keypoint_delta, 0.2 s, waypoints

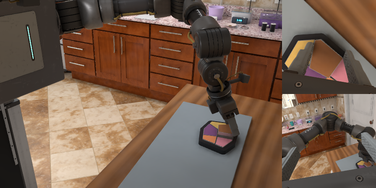R -156 76 673, 70 7 71, 72 -7 -69, 110. L 281 512 774, 39 92 3, 7 0 -100, 55. Camera 570, 0 46 89, 100 0 0

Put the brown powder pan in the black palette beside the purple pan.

R500500500 L500507500500501504501501495
